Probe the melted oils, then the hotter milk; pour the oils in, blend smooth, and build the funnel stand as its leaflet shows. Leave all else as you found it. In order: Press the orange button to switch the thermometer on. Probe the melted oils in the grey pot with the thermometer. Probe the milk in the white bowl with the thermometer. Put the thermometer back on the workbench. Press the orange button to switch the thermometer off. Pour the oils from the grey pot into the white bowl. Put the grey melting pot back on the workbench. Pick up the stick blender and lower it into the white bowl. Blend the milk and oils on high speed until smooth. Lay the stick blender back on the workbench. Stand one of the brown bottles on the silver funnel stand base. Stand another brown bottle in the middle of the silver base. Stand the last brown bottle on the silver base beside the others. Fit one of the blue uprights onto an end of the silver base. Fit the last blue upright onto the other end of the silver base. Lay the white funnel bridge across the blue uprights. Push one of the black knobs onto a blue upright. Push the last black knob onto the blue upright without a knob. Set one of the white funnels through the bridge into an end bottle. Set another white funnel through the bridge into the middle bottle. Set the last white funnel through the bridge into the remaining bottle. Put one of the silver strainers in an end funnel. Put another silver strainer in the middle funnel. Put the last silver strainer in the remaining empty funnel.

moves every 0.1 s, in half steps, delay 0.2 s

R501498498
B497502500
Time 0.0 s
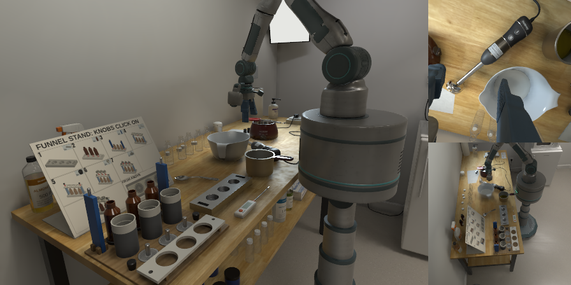C517 R534578596500600500448500415090e568434556

B489509500
R502496494 B479517500
B468525500
B460532500
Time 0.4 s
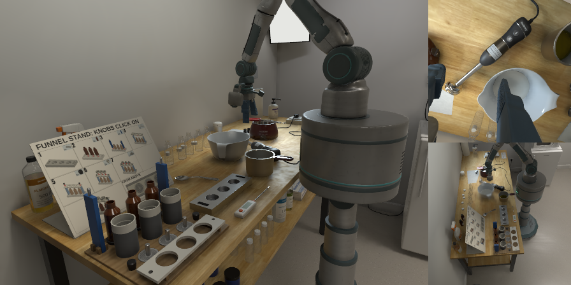C517 R535578593500600499448500415090e569434554

B454537500
B451539501
B450539501
B452538500
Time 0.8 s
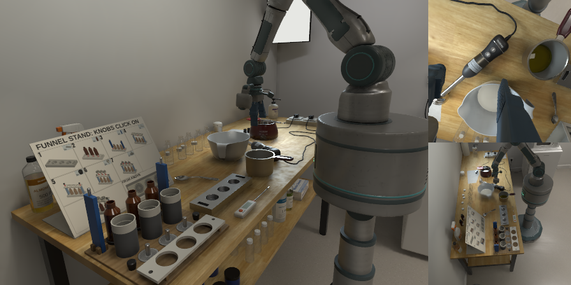C517 R543578571500600500448500415090e576433534

B456535500
B463529500
B472522500
B483514500
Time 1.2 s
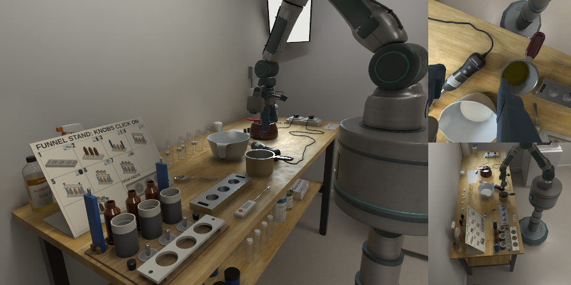C517 R552578548500600500448500415090e585434511

hold
hold
hold
hold
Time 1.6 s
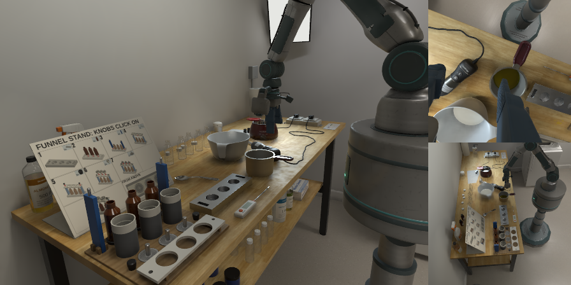C517 R554578541500600500448500415090e588434501

hold
hold
hold
hold
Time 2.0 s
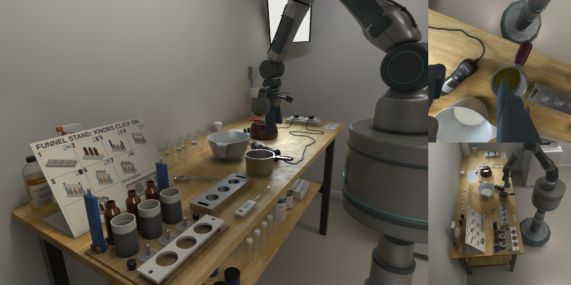C517 R554578541500600500448500415090e588434501

R491486476500510500500
R481474453500522500494
R471464435500532500500
R467460427500538500493
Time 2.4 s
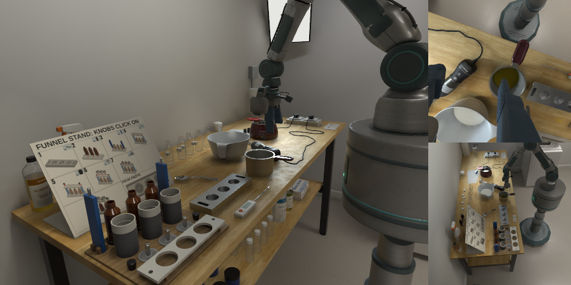C517 R553576539500600500444500417090e588433500

R465458423500540500500
R465458423500540500496
R465458423499538502500
R465458423499538502497
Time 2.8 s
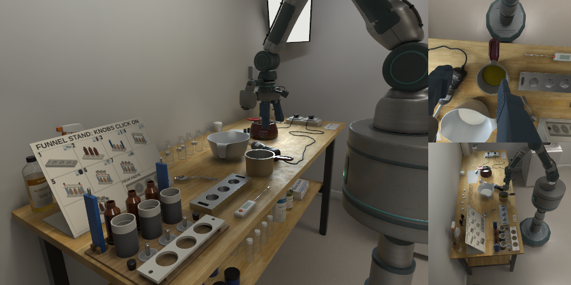C517 R546569524500600500423501436078e588427489

R465460423499540502500
R464460425499540502496
R464458425497538500500
R465458423497538500497
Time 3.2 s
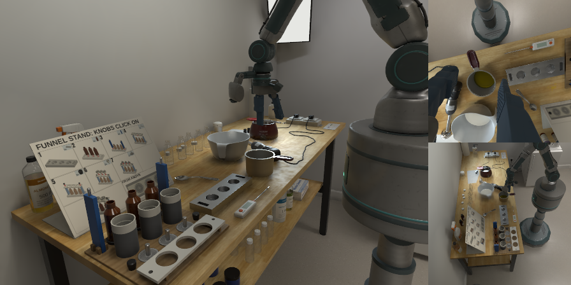C517 R538560508500600501408500461071e589422478

R465458423500540500500
R464458425500540500497
R466460426499538502500
R466460426499538502496
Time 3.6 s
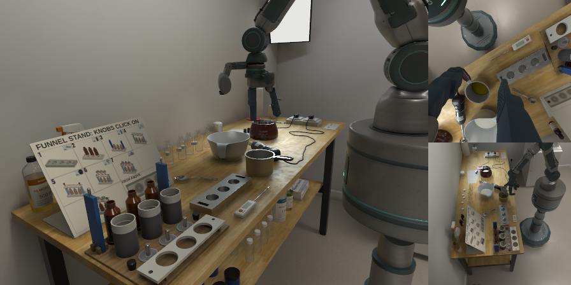C517 R530552492500600501401500488064e591419468

R467458425497540500500
R467458425497540500497
R466458426499540502500
R466460426499538502497
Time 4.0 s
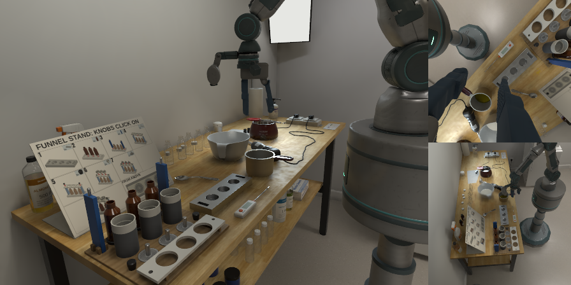C517 R523543476500600501402500517057e593417460

R467460427499538502500
R468462430497536500500
R474466442497530500500
R483476457500524500500
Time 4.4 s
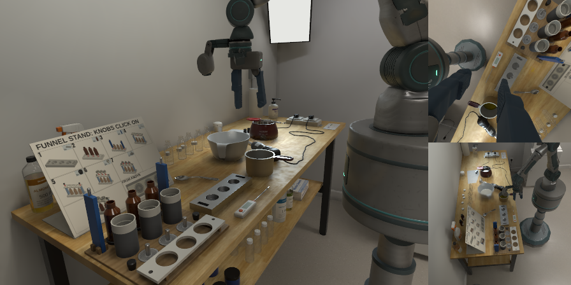C517 R515535461500600501410499544054e593417454

R493486477
R500494493499504502497
hold
hold
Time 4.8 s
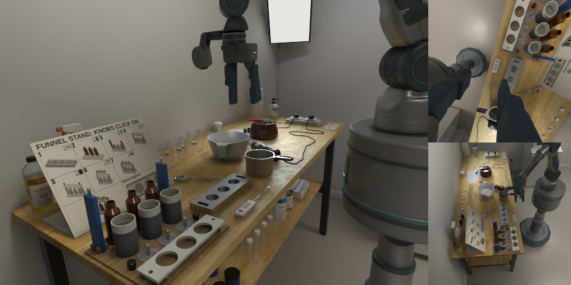C517 R511531453500600501417499556054e592417451

hold
hold
hold
hold
R506494502
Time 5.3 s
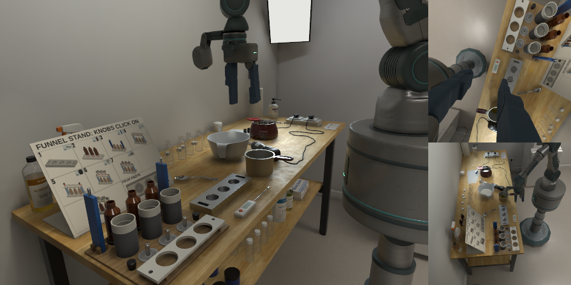C517 R511531453499600500417499556051e593417451

hold
hold
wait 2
R503502500
R504508501e494514501
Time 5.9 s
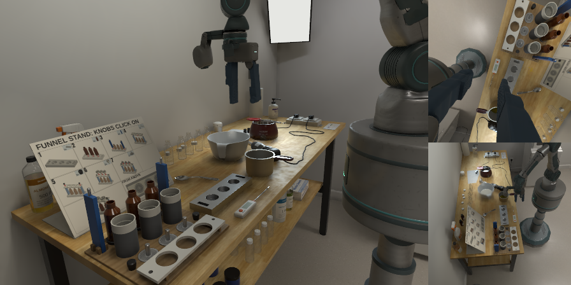C517 R511531453499600500417499556051e593417451

R504518501e497524500
R504526501e497534500
R504532501e497538500
R504540501e494544501
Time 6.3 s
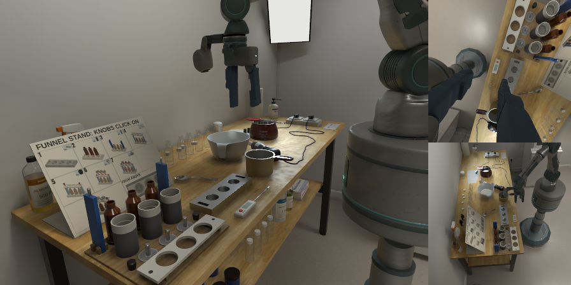C517 R511534453500600500417499556051e593419451

R502548501e492546501
R502548501e490546500
R503546500e492544501
R504538501500500500500e497542500
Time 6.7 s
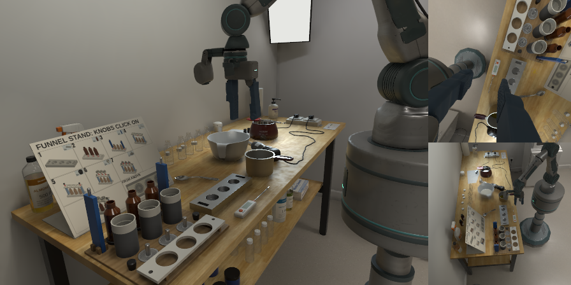C517 R511544453500600500417500556051e593427451

R504536501e497542500
R503536502e497542500
R502536501e497542500
R503538500e497544500
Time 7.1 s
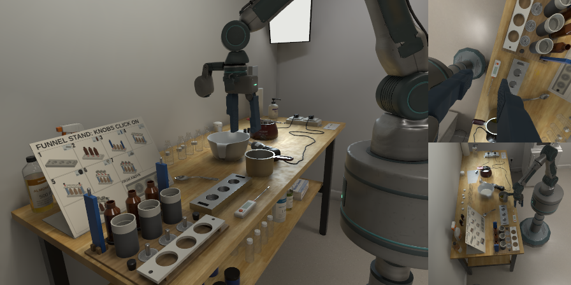C517 R512553453500600500417500556051e592436451

R503538500e497544500
R504542501e497544500
R504540501e497544500
R504542501e496544502
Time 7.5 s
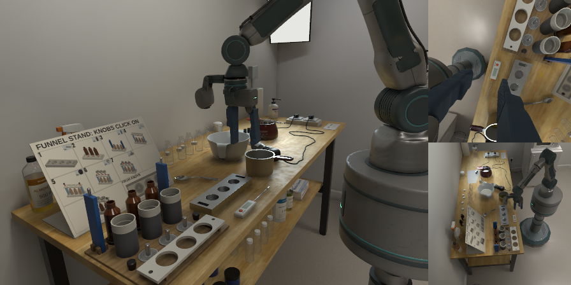C517 R511561453500600500417500556051e592445451

R502540501e497544500
R502538501e497544500
R503536500e499544502
R504538501e497544500
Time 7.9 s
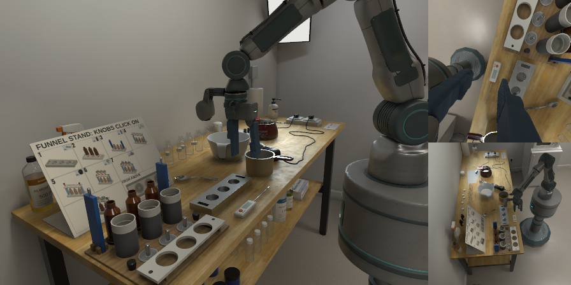C517 R511571453500600500417500556051e592454451

R504540501e497544500
R502542501e496544502
R503542500e494544501
R503538500e497542500
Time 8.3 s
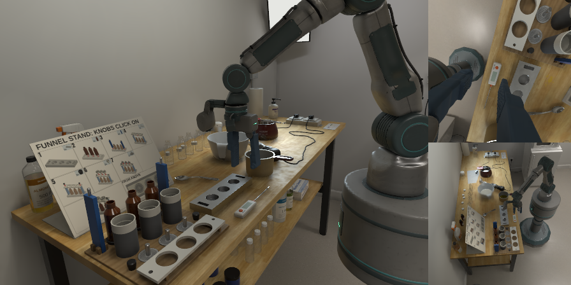C517 R512579453500600500417500556051e592463451

R504536501e497542500
R503538502e497542500
R502538501e497542500
R503538500e497544500
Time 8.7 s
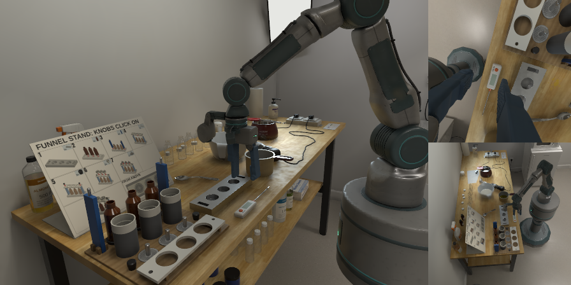C517 R512588453500600500417500556051e592472451

R503538500e499544502
R504540501e497544500
R502538501e497544500
R502538501e497544500
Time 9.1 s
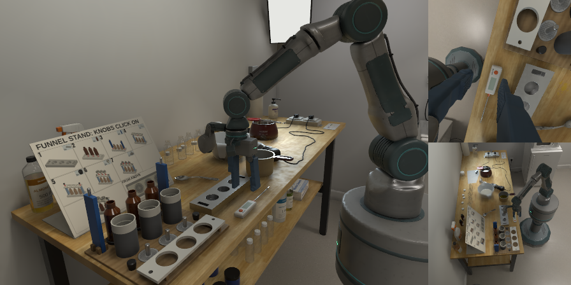C517 R512597453500600500417500556051e592480451

R503534500e500544500
R504528501e503540500
R504518501e502528501
R502510501e497516500
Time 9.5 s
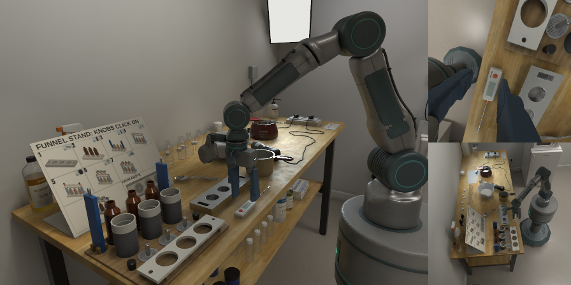C517 R511605453500600500417500556051e592489451

R502502501
hold
hold
hold
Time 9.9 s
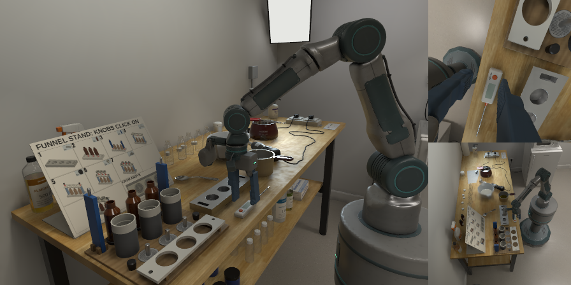C517 R511607453500600500417500556051e593493451

R510514493
R520528487
R522534484
R520530487
R512524494
